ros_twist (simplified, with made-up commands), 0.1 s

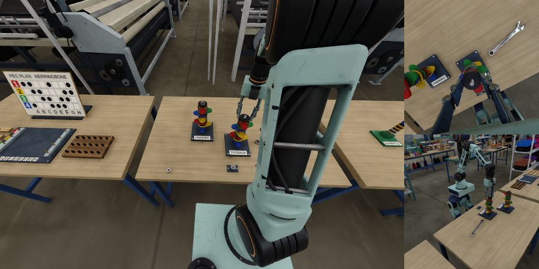R 488 -45 1084, 0 0 -100, -25 -97 0, 50. Base. Camera -5 139 1542, 62 3 -78, 5 -100 0

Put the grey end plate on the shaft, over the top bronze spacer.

twist: {linear: {x: 0.000, y: 0.000, z: 0.000}, angular: {x: 0.00, y: 0.00, z: 0.00}}
gripper: {position: 0.066}
cmd_vel: {linear: {x: 0.000, y: 0.000}, angular: {z: 0.00}}
